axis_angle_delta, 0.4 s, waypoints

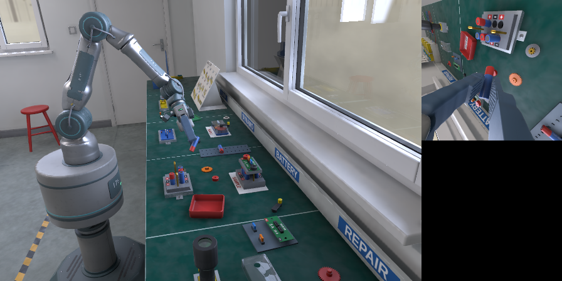R 546 -77 135, 38 -57 -73, -4 78 -63, 16. Base. Camera 695 -1233 629, -6 92 -39, 100 5 -5

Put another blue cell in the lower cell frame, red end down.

position: -3.8 -5.8 1.4; rotation: 0.45 -0.65 -0.61 29.4; gripper: 0.7
base: 0.0 0.0 0.0
